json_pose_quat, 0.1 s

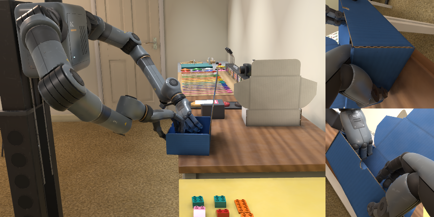R 452 -23 844, 35 22 -91, 77 48 41, 40, tips 18 22 123, 26 77 125, 6 80 124, -16 80 121. L 549 141 803, 64 2 -77, 5 100 7, 4, tips 14 -35 124, 24 -55 124, 6 -56 124, -13 -57 120. Base. Camera 511 -1220 1247, -7 97 -25, 100 6 -4
{"right": {"position": [0.452, -0.023, 0.844], "rotation": [0.102, 0.473, 0.855, 0.186], "gripper": 0.040, "thumb": [0.018, 0.022, 0.123], "index": [0.026, 0.077, 0.125], "middle": [0.006, 0.080, 0.124], "ring": [-0.016, 0.080, 0.121]}, "left": {"position": [0.549, 0.141, 0.803], "rotation": [0.337, 0.038, 0.941, 0.026], "gripper": 0.004, "thumb": [0.014, -0.035, 0.124], "index": [0.024, -0.055, 0.124], "middle": [0.006, -0.056, 0.124], "ring": [-0.013, -0.057, 0.120]}, "base": [0.000, 0.000, 0.000]}

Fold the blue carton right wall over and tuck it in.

{"right": {"position": [0.457, -0.024, 0.836], "rotation": [0.076, 0.486, 0.861, 0.128], "gripper": 0.043, "thumb": [0.017, 0.018, 0.123], "index": [0.026, 0.078, 0.125], "middle": [0.006, 0.079, 0.124], "ring": [-0.016, 0.079, 0.121]}, "left": {"position": [0.548, 0.144, 0.789], "rotation": [0.327, 0.040, 0.944, 0.027], "gripper": 0.000, "thumb": [0.019, -0.055, 0.117], "index": [0.023, -0.046, 0.121], "middle": [0.006, -0.051, 0.123], "ring": [-0.014, -0.057, 0.120]}, "base": [0.000, 0.000, -0.001]}
